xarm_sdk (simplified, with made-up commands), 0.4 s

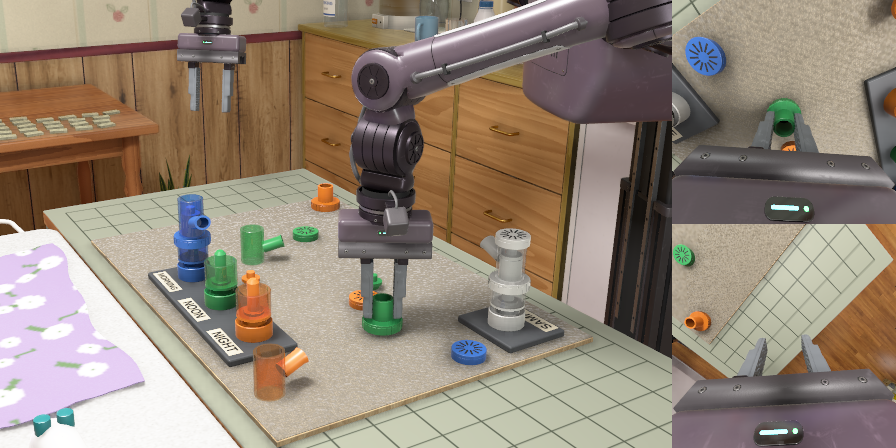R 644 -250 1031, 7 19 -98, 94 -35 0, 46. L 454 323 899, 0 0 -100, 99 -17 0, 25. Base. Camera 670 1282 1371, -15 -93 -35, -99 16 1
right.set_servo_cartesian([644.5, -249.7, 1030.9, 179.9, -11.5, 69.4])
right.set_gripper_position(357)
left.set_servo_cartesian([453.8, 323.1, 899.0, 179.9, -0.1, 80.2])
left.set_gripper_position(195)
base.move(0.0, 0.0, 0.0)

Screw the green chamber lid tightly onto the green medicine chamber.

right.set_servo_cartesian([637.4, -164.1, 1014.5, 179.8, -22.8, 63.9])
right.set_gripper_position(428)
left.set_servo_cartesian([467.5, 316.8, 929.9, 180.0, -0.1, 89.1])
left.set_gripper_position(149)
base.move(0.0, -0.1, 0.0)
